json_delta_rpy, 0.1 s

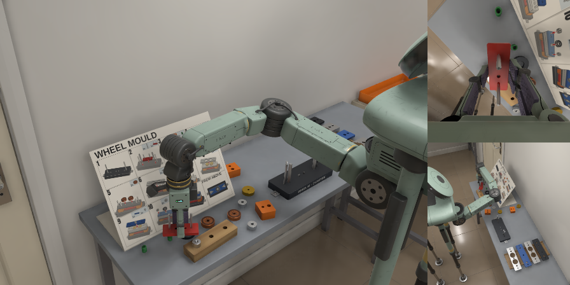R 531 441 89, 1 1 -100, 86 -51 0, 40. Base. Camera -231 863 865, 71 -50 -50, -57 -82 0

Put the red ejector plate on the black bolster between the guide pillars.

{"arm": {"position": {"x": 1.6, "y": -24.0, "z": 3.8}, "rotation": {"roll": 0.0, "pitch": 0.1, "yaw": -6.5}, "grip": 0.25}}
